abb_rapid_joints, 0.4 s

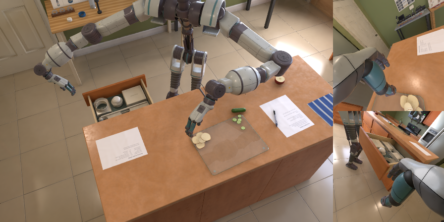R joints 67 57 -67 24 -60 98 57, 547 -740 123, -9 8 -99, 9 99 7, 75, tips 21 10 153, 30 106 155, 6 106 155. L joints 73 68 -62 114 56 -55 36, 701 308 385, 17 -5 -98, -95 25 -17, 75, tips 21 -10 153, 30 -106 155, 6 -106 155. Torso joints 549. Base. Camera 1534 554 1681, -54 -27 -79, -38 92 -5
T_ROB_R: MoveAbsJ [66.9,57.4,-67.0,24.0,-59.5,98.4,57.2], vmax, fine, tool0;
T_ROB_R: g_MoveTo 74.8;
T_ROB_R: Set_thumb [21.2,10.5,152.9];
T_ROB_R: Set_index [29.9,105.5,154.6];
T_ROB_R: Set_middle [5.9,105.7,154.6];
T_ROB_L: MoveAbsJ [73.4,67.9,-62.0,114.3,56.1,-55.3,35.7], vmax, fine, tool0;
T_ROB_L: g_MoveTo 75.1;
T_ROB_L: Set_thumb [21.3,-10.2,153.1];
T_ROB_L: Set_index [30.2,-105.6,154.6];
T_ROB_L: Set_middle [5.7,-105.9,154.8];
Set_torso [549.5];
Set_base [0.0,0.0,0.0];

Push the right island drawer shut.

T_ROB_R: MoveAbsJ [50.7,69.5,-61.1,41.9,-38.0,83.9,69.3], vmax, fine, tool0;
T_ROB_R: g_MoveTo 74.9;
T_ROB_R: Set_thumb [21.2,9.7,152.9];
T_ROB_R: Set_index [29.9,105.4,154.6];
T_ROB_R: Set_middle [5.8,106.3,154.2];
T_ROB_L: MoveAbsJ [73.2,67.8,-62.1,113.9,56.3,-55.0,35.4], vmax, fine, tool0;
T_ROB_L: g_MoveTo 75.3;
T_ROB_L: Set_thumb [21.4,-9.8,153.2];
T_ROB_L: Set_index [30.2,-105.8,154.6];
T_ROB_L: Set_middle [5.8,-106.1,154.8];
Set_torso [550.3];
Set_base [0.1,0.0,0.0];
